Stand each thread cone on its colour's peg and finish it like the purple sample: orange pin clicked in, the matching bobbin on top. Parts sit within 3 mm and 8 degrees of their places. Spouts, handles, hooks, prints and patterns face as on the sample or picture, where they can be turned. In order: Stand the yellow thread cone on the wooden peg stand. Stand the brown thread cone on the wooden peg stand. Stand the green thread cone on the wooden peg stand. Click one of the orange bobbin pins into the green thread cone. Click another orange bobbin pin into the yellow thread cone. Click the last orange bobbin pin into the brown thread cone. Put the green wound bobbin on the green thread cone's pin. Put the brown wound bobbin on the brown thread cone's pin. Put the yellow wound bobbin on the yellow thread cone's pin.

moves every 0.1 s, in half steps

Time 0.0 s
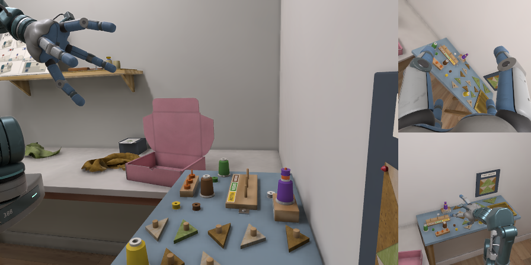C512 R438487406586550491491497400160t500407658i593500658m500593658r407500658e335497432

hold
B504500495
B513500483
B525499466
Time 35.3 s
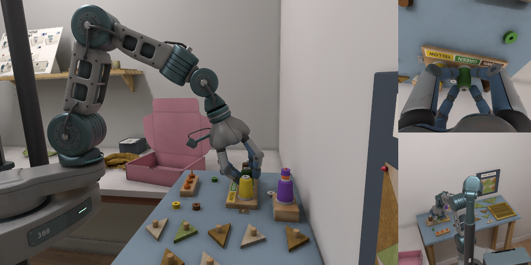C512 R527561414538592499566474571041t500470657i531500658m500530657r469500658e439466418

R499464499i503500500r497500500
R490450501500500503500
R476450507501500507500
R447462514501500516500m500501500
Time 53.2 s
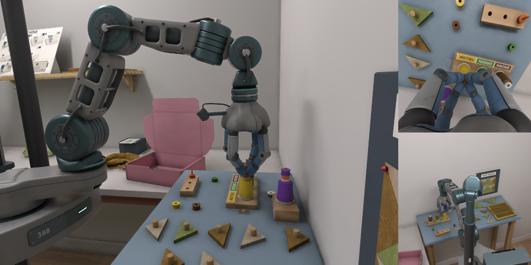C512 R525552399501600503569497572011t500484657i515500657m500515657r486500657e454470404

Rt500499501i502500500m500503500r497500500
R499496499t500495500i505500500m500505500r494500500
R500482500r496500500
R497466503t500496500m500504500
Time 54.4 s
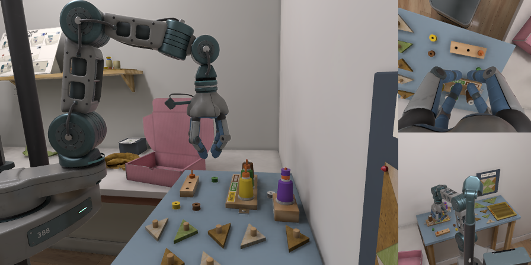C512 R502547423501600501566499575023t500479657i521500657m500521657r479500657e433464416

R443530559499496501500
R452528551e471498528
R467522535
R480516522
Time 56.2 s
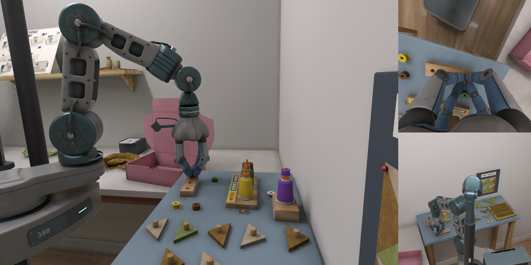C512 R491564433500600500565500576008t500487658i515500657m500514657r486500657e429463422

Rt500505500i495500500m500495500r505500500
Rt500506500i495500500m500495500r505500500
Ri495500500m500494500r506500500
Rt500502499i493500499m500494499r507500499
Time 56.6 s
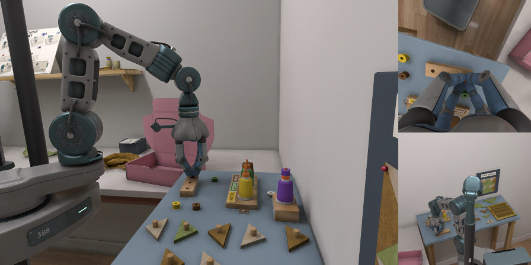C512 R491564433500600500565500576003t500489659i512500658m500512659r488500659e429463422

R500502500t500507496i492500496m500492495r509500495
Rt500514492i483500489m500481488r518500488
Rt500520487i473500481m500472480r528500480
Rt500521486i471500479m500469478r529500478
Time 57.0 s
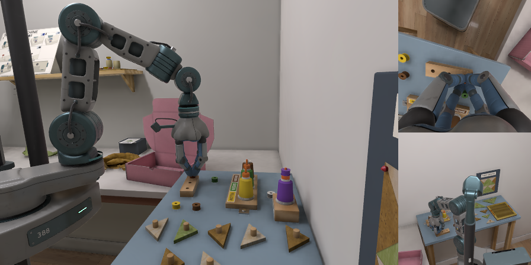C512 R491564433500600500565500576000t500492658i510500658m500510658r491500658e429463422

Rt500520487i472500480r528500480
Rm500470479
R500498500
R500482500
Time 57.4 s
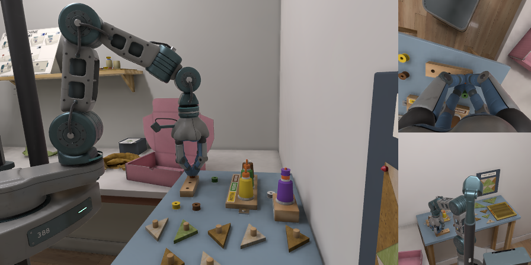C512 R491564433500600500565500576000t500492657i509500657m500510658r492500657e429463422

R504460499
R521446496
R544444494
R572452492
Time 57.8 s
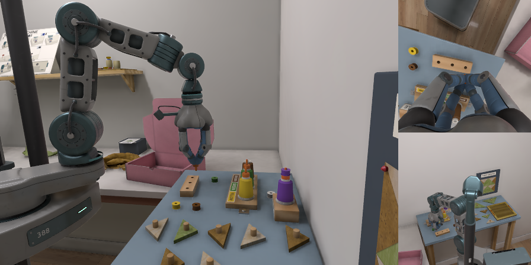C512 R495554433500600500565500576000t500492657i509500657m500510658r492500657e428463421

R592462489
R604472487
R605478485
R598484487
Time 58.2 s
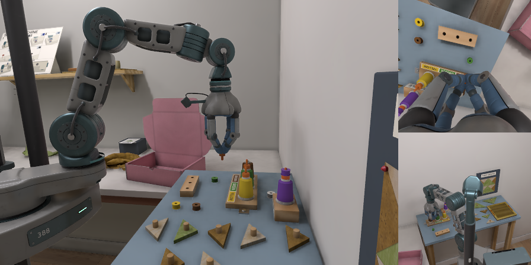C512 R516547430499600500565500576000t500492657i509500657m500510658r492500657e446468419

R587490489
R562498493
R540502495
R520502498
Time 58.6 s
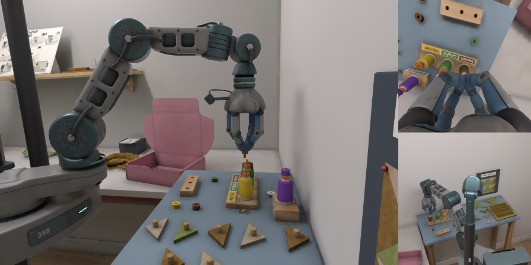C512 R530546429499600500565500576000t500492657i509500657m500510658r492500657e459474418

R510504499t500519488i472501479m500469478r527501481
hold
R501500499
hold
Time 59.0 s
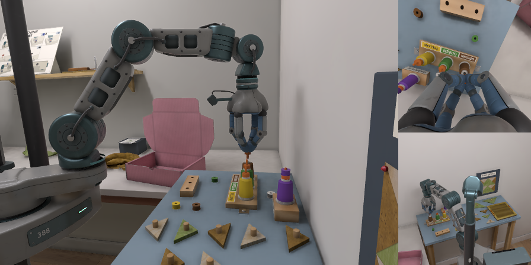C512 R531546429500600500565500576000t500492657i509500657m500510658r492500657e460475418

hold
hold
hold
hold
hold
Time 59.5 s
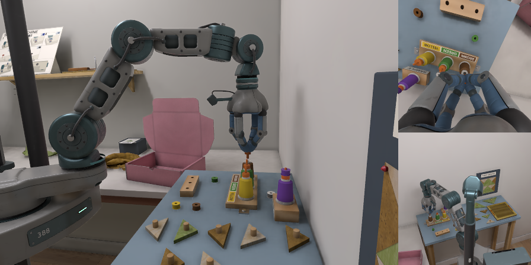C512 R531546429500600500565500576000t500492657i509500657m500510658r492500657e460475418

R499502499500500497500
R499506499
R499510499
R500512500
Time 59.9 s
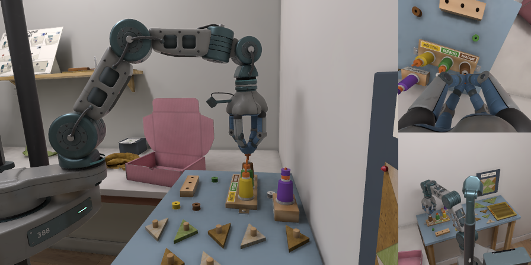C512 R531548428501600500565499576000t500492657i509500657m500510658r492500657e459475418

R500512500
R500510500t500519489i472501480m501469477r527501481
R500512500i472501480m501469477r527501481
R500514500i472501480m501469477r527501481
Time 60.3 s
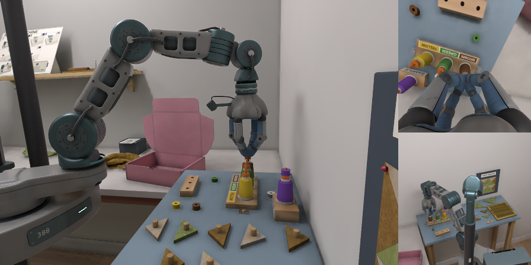C512 R531550428501600500565499576000t500492657i509500657m500510658r492500657e459475418

R500514500501500499500i472501479m501469477r527501481
R500514500i472501479m501469477r527501481
R500516500i472501479m501469477r527501481
R500516500i472501479m501469477r527501481
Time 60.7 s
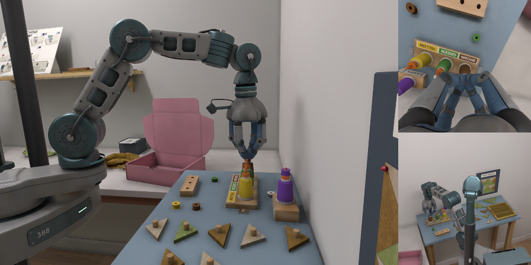C512 R531551428502600501565498576000t500492657i509500657m500510658r492500657e459475418

R500518500i472501479m501469477r527501481
R500524500i472501480m501469477r527502481
R503502500500500500500t500520487m500470479r528500479
hold
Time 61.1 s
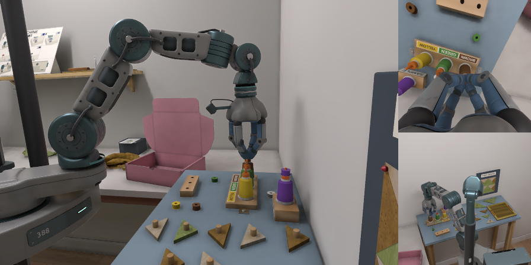C512 R531551428502600501565498576000t500492657i509500657m500510658r492500657e459475418

hold
R500502500500500500500
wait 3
R500498500
R500494500
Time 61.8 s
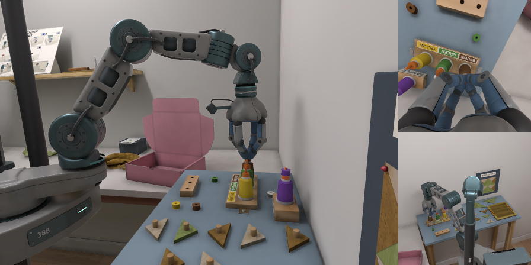C512 R531551428502600501565498576000t500493657i509500657m500510658r492500657e459475418

R500492500
hold
hold
hold
R501504499
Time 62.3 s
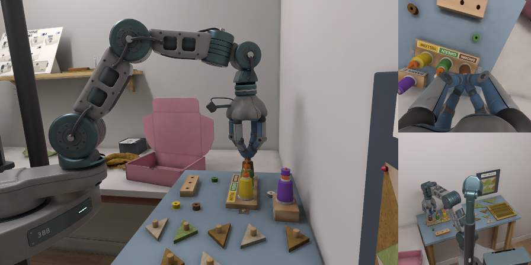C512 R531550428502600501565498576000t500493657i509500657m500510658r492500657e459474418

R501508499t500515491i478500486m500477485r522500486
Rt500505497i492500496m500492496r508500496
R500502500t500499500i501500500m500501500r499500500
Rt500497500i503500500m500503500r497500500
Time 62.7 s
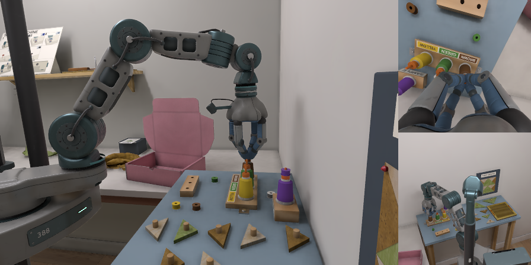C512 R531551428502600501565498576000t500492658i510500658m500511658r491500658e459475418

Rt500495500i505500500m500505500r495500500
Rt500493499i507500499m500506499r493500499
Rt500493500r495500500
Rt500497500i502500500m500501500
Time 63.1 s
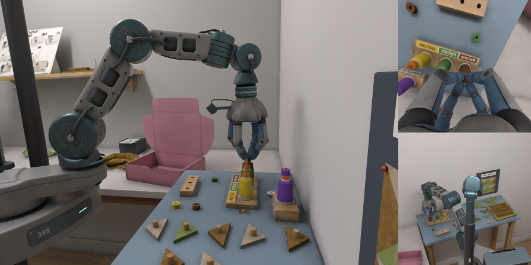C512 R531551428502600501565498576013t500484657i517500657m500517657r485500657e459475418

R500496500t500494500i505500500m500505500r494500500
R497480500t500485500i514500500m500515500r484500500
R491464503500500497500i514500500
R466466511500504489500
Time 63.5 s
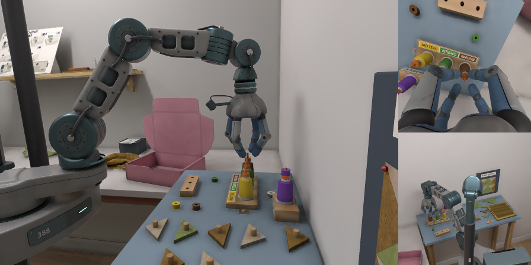C512 R531548428503600501565497576037t500472657i527500657m500527658r473500658e458473418

R437480518499510479500
R425502522498514472500
R425524519498516466500
R433546517498516466500
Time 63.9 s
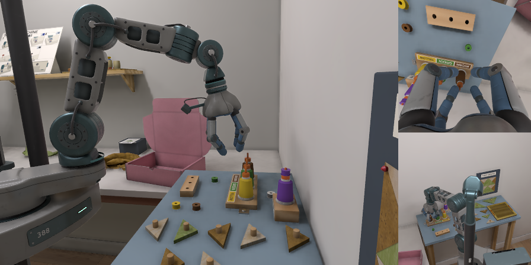C512 R517548432523597499570484570044t500468657i532500657m500532657r468500658e434464421

R440554516498516469500
R460550510498512477500
R480538505499506487500
R493524501499504493500
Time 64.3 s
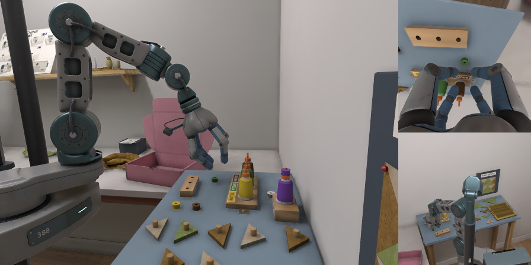C512 R509557435540592496572472564045t500468657i532500657m500532657r468500658e422463423

R497516500
hold
hold
hold
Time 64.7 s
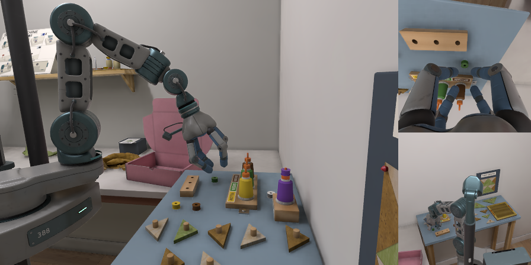C512 R509559435541591495572471563045t500468657i532500657m500532657r468500658e422463424

hold
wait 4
R510518499501500499500
R517534498
R513540499
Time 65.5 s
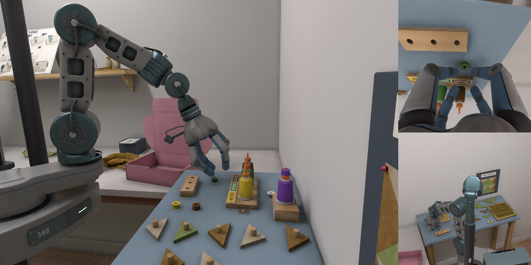C512 R510562435541591495572471563045t500468657i532500657m500532657r468500658e426463424

R504532499t500504500i495500500m500495500r505500500
R500522500i490500500
R500514500t500504500i496500500m500495500r505500500
Rt500505500i496500500m500495500r505500500
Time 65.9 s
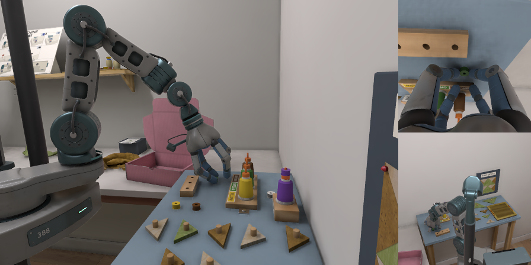C512 R511568434541591495572470563036t500473657i526500657m500528657r473500658e429464425

R499506501t500499500i501500500m500495500r505500500
Rt500499500i498500499m500499499r502500499
R500504500t500502499i494500498m500496498r505500498
Rt500503499i493500497m500495497r505500497
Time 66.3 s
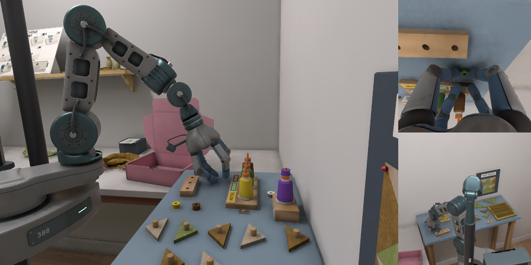C512 R511568434541591495572470563031t500474657i525500657m500524657r477500657e429464425

Rt500504499
R500500500i494500498
R500482500
R504456496
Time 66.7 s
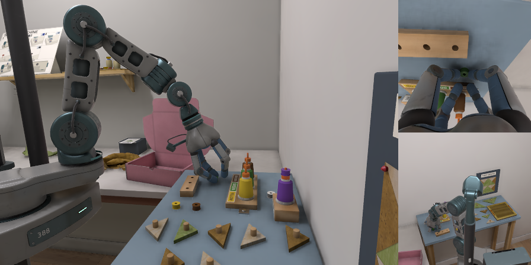C512 R511567434541591495572471563026t500474657i523500656m500520655r481500655e429464425

R516430482t500502499i497500499m500502501r499500501e471494489
R532416467i498500499r498500501
R546418450
R558428436
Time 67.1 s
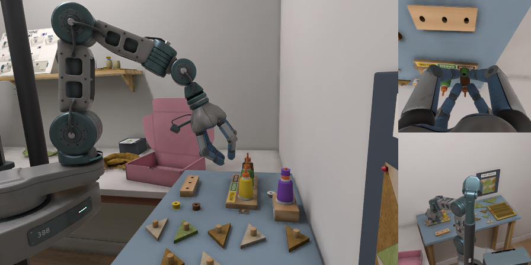C512 R516553430541591496572470563028t500474657i524500657m500521655r480500655e425463421

R562446432t500503499i496500499m500499500r501500500
R561462436i497500499m500501500r499500500
R548482452t500502499
R530498468
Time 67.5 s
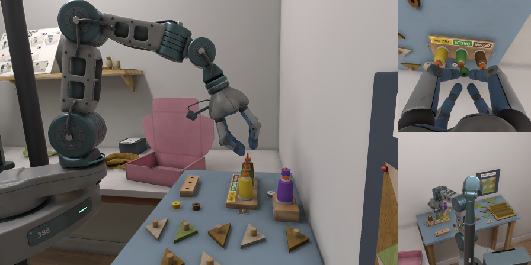C512 R529542415541591496572471563028t500474657i524500657m500521655r479500655e433464415

R513506485
R504506496
R501504499
R500502500
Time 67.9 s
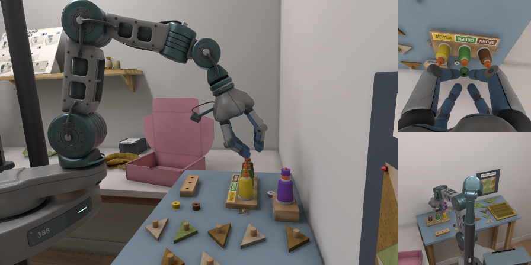C512 R531543413541591496572471563029t500474656i524500657m500522655r479500655e435464415

hold
hold
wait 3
R500502500
hold
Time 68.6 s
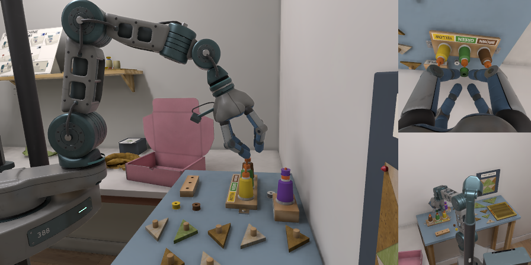C512 R531544413541591496572470563029t500474656i524500657m500522655r479500655e435464415

R501506501
R501508501
R500512500t500502500i497499499
R499512499i497499499
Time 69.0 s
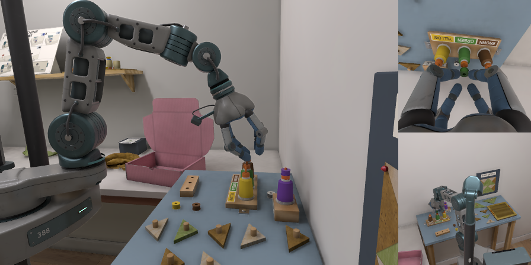C512 R531545413541591496572470563029t500474657i524500657m500522655r479500655e436464415

R500512500i498499499
R500510500i498499499
R499512501i498499499
R499512499i497499499
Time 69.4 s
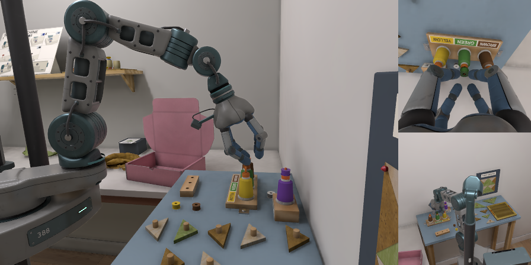C512 R531548414541591496572471563029t500474657i524500657m500522655r479500655e436464415

R500512500i497499499
R500510500i497499499
R500508500i498499499
R500500500t500502499i498499499
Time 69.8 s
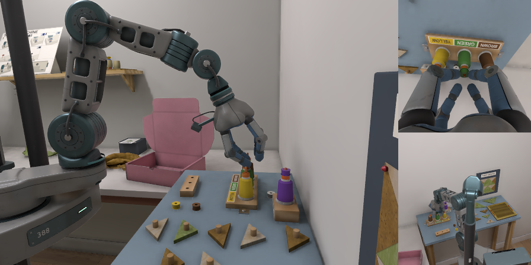C512 R531549413541591496572470563028t500474657i524500656m500522655r479500655e437464415

Ri498499499
Ri498499499
Ri498499499
Ri498499499
Ri498499499
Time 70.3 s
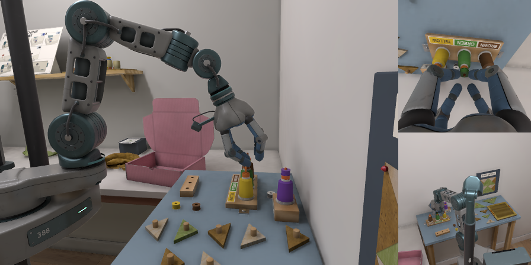C512 R531549413541591496572470563028t500474657i524500656m500522655r479500655e437464415

Ri498499499
Rt500501500i499500500
Rt500499500i501500500m500501500r499500500
Rt500497500i503500500m500503500r497500500
Rt500497500i503500500
hold
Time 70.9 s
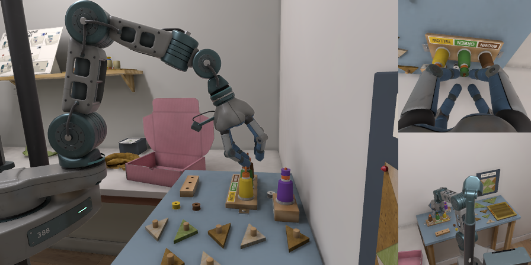C512 R531549413541591496572471563034t500472657i527500656m500524655r476500655e437464415

Rt500497500i503500500m500503500r497500500
R499484499i503500500m500505501r495500501
R494466497t500498501i503500501m500505502r494500502
R476466487i503500501m500505502r495500502
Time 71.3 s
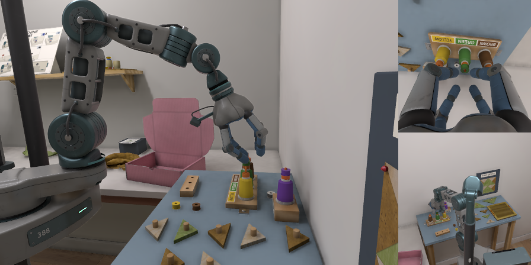C512 R530545413541591496572470563041t500469657i530500657m500529657r471500657e435464415

R453480471t500499501r496500501
R429500457500500503500t500499500
R416518450
R412532448500498503500m500501500
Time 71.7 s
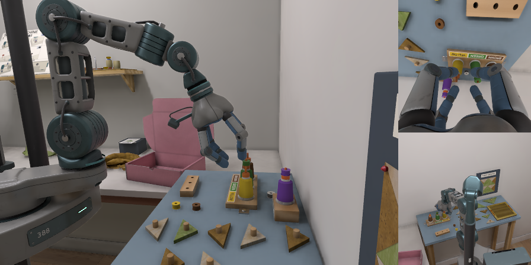C512 R515546404541591496572471563044t500468657i531500657m500531657r468500657e423462412

R412540448500498503500
R419544453501498504500
R429544460
R448538469
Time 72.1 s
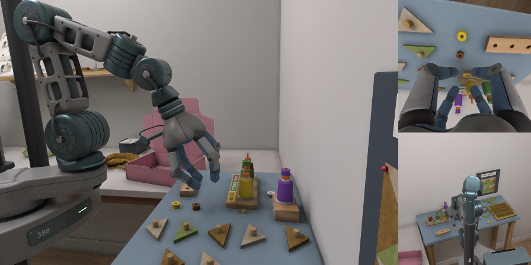C512 R499555394540592497571472564045t500468657i531500657m500532657r468500657e411463412

R469528482500500503500
R486520491e504498507
R494512497e510498510
R497506500
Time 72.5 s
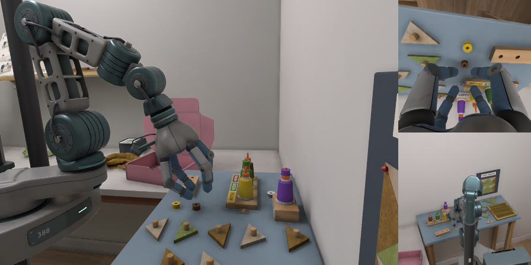C512 R495559393539592497572472564045t500468657i531500657m500532657r468500657e410464413

hold
hold
hold
hold
R510518499e525494501
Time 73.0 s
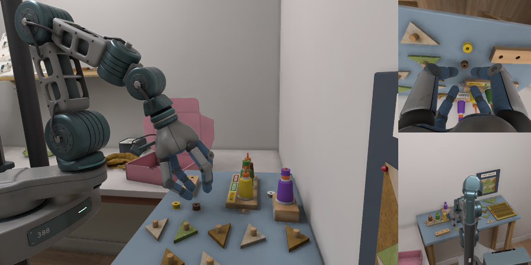C512 R496560393539592497572472564045t500468657i531500657m500532657r468500657e410464413

R517534498499500501500e547492500
R514538498e545494501
R506532497t500505500i495500500m500495500r504500500e532498502
R500522500e520498503
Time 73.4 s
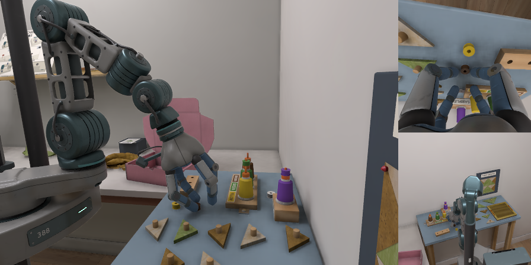C512 R498567392538593496572473564041t500470657i530500657m500530657r470500657e419462413

R500514500t500505500i495500500m500495500r504500500e513500505
R500506500t500505500i495500500m500495500r505500500e507500504
R500506500t500505500i495500500m500495500e504500504
Rt500499500i501500500r504500500e503500503
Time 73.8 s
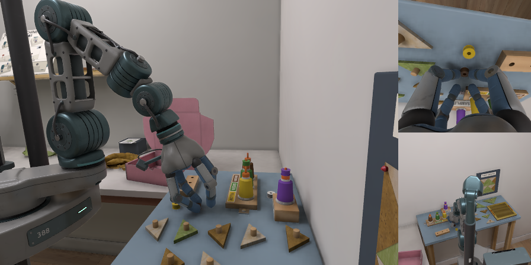C512 R498568392538592496572473564030t500475657i525500657m500525657r474500657e421462414

R500504500t500501499i498500499m500498499r502500499
Rt500504498i493500497m500494497r506500497
hold
R500500500
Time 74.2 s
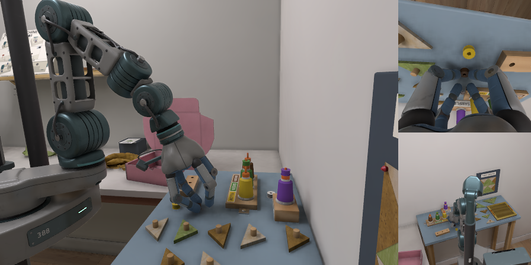C512 R498568392538592496572473564024t500476657i524500657m500519655r480500655e421462414

R501482501
R504462504t500503499i495500498m500501500r499500500e480498522
R518440519t500502499i497500499m500503501r497500501
R537430536
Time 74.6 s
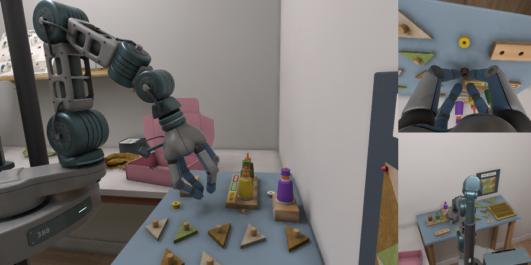C512 R500561394538592496572473564024t500476657i524500657m500519655r480500655e418462417

R554434551
R564444561
R569454567
R572460570
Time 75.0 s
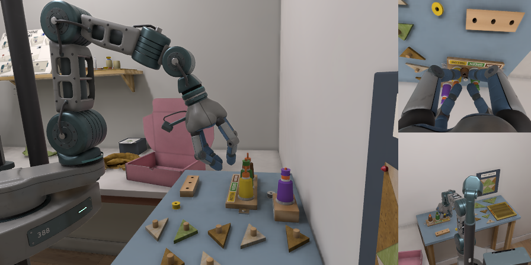C512 R514548408537593496572474564026t500476657i524500657m500521656r478500655e421462419

R572466570
R573472571
R569482567
R561490558
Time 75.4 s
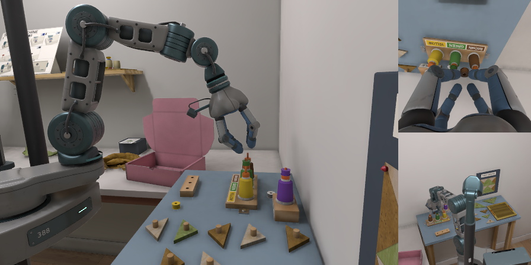C512 R529543423537593496572474564026t500476657i524500657m500521656r478500655e433464422

R543498542500500497500
R528504526
R514506512
R506506503
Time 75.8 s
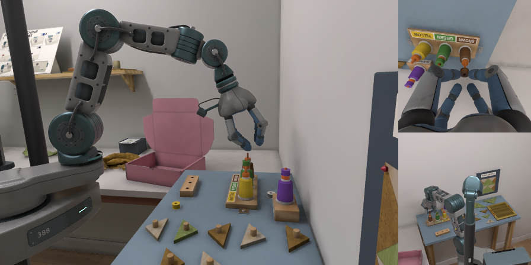C512 R534543428538592496572473564026t500476657i524500657m500521656r478500655e440467424

hold
hold
R500500500
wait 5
R500502500
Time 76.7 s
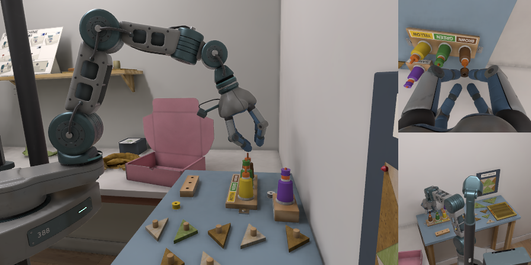C512 R535544428538592496572473564026t500476657i524500657m500521656r478500655e440467424

R499506501
R499510501
R499512499
R499512499
